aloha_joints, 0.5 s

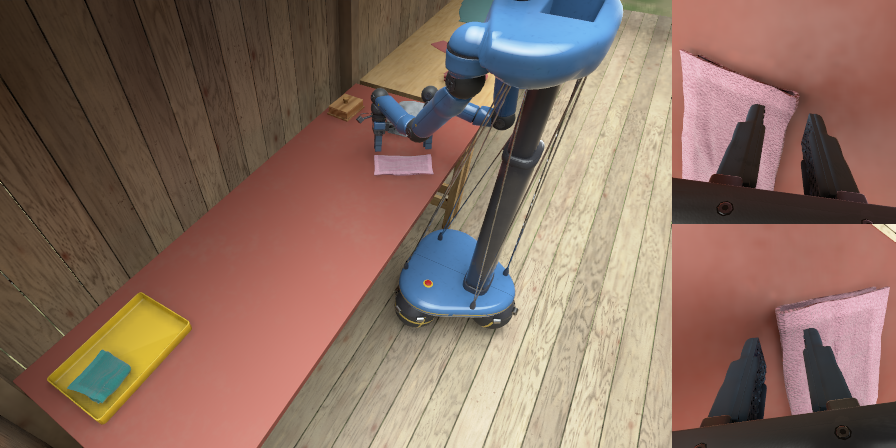R joints -2 -16 117 20 -111 -26, 290 -135 858, -21 32 -93, -52 77 38, 32. L joints -34 28 63 -10 -109 -114, 477 -10 858, -16 30 -94, 52 -78 -34, 32. Torso joints 736. Base. Camera -253 1422 2055, 39 -57 -73, -84 -54 -3
[-0.594, 0.490, 1.106, -0.169, -1.899, -1.995, 0.34, -0.042, -0.276, 2.039, 0.355, -1.945, -0.455, 0.34, 0.736, 0.000, 0.000, 0.000]

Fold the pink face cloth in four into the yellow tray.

[-0.550, 0.243, 1.567, -0.117, -1.951, -1.790, 0.38, -0.209, -0.274, 2.136, 0.165, -1.900, -0.583, 0.41, 0.736, 0.000, 0.000, 0.000]
